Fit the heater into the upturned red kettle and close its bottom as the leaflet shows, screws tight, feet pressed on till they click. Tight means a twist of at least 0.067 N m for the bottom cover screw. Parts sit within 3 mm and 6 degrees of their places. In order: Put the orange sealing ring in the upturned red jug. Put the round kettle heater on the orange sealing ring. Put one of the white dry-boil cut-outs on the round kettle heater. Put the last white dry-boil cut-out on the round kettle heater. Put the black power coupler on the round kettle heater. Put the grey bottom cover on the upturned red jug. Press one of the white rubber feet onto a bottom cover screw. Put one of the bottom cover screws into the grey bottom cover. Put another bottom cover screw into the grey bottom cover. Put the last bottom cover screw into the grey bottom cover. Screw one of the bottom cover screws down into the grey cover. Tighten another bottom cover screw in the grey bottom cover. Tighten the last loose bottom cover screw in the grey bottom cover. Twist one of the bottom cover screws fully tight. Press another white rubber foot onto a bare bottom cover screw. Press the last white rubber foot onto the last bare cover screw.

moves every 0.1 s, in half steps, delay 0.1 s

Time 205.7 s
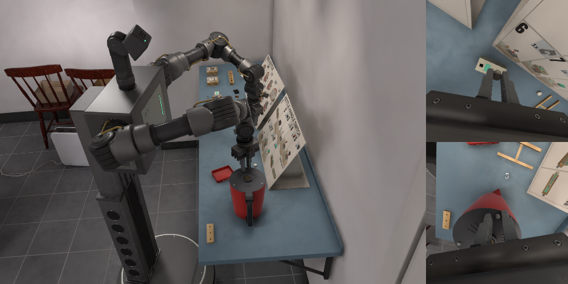C537 R513756541501600500570500572019e492653493 L531774649500600500542500409016e487673677

R498498499500458500500
hold
hold
hold
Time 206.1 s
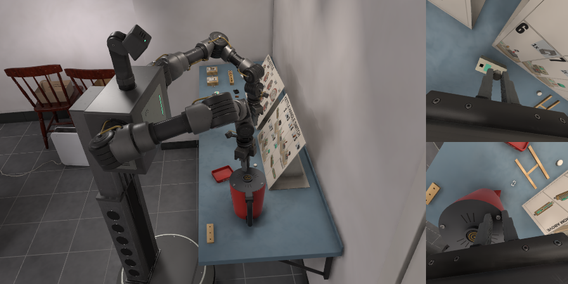C537 R513756541501600500547500588019e492651494 L531774649500600500542500409016e487673677

hold
R500500500
R500502500
R500502500
hold
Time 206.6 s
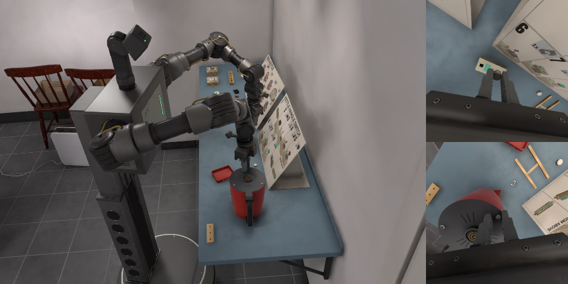C537 R513756541500600500547500588019e492651494 L531774649500600500542500409016e487673677

hold
R501500503
R502500504500500500488
hold
hold
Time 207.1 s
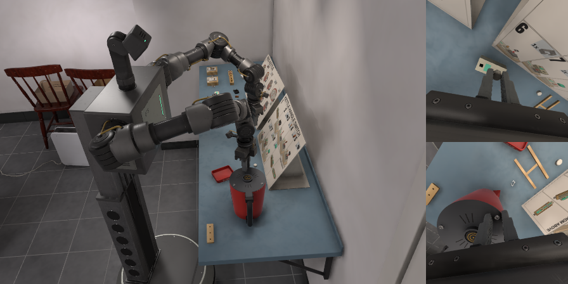C537 R513756542501600500547500588019e492651494 L531774649500600500542500409016e487673677

hold
hold
hold
R500500500500508500497
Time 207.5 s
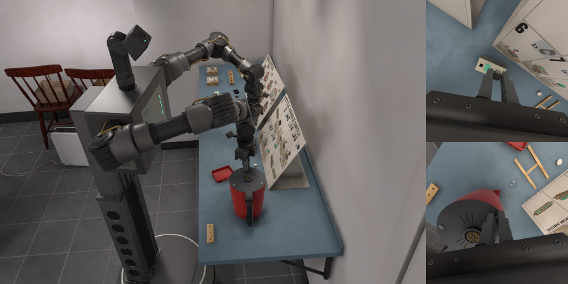C537 R513756542500600500547500588008e492652494 L531774649500600500542500409016e487673677

R500500500500546500500
R500500500500588500500
R500500500500608500500
R500500500500612500500
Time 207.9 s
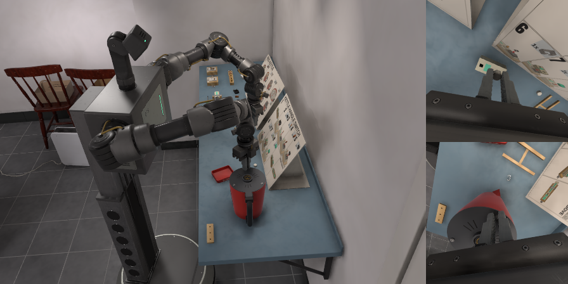C537 R513756542500600500580500560008e492654493 L531774649500600500542500409016e487673677

R500500500500612500500
R498500499500614500500
R498500499500614500500
R498500499500612500500
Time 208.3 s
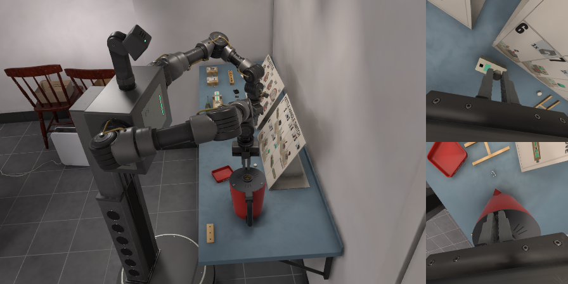C537 R513756542500600499598500480008e494661490 L531774649500600500542500409016e487673677

R498500499500612500500e501510498
R498500499500612500500e500500500
R498498499500614500500e500500500
R500498500500612500500e500500500
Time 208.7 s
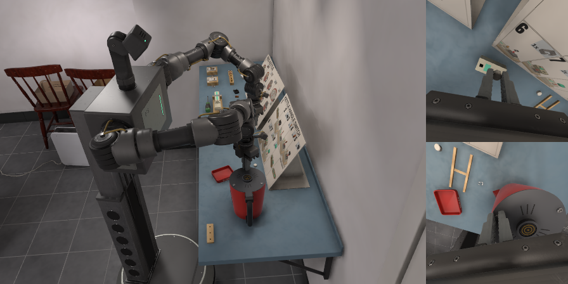C537 R513756542500600500542500409008e494664489 L531774649500600500542500409016e487672677

R500500500500612500500e500500500
R500498500500614500500e500500500
R500498500500614500500e500502500
R500498500500612500500e499494502
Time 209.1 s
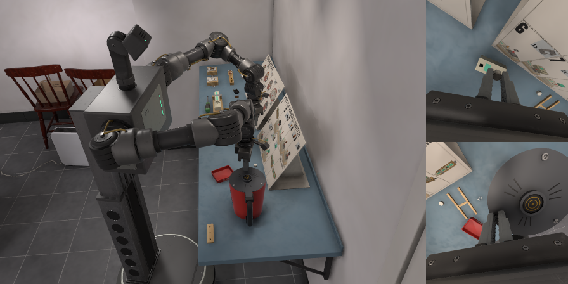C537 R513756542499600500470500405008e494664489 L531774649500600500542500409016e487672677

R500498500500614500500e500500500
R500498500500612500500e500498500
R499498502500612500500e500502500
R500498500500612500500e500502500
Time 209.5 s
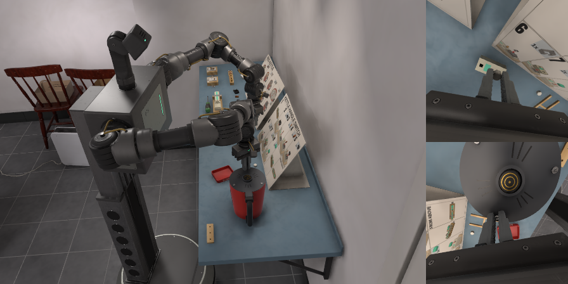C537 R513756542500600500405500468008e494664488 L531774649500600500542500409016e487673677

R500498500500612500500e500498500
R500498500500614500500e500500500
R497498501500612500500e499494502
R497498501500614500500
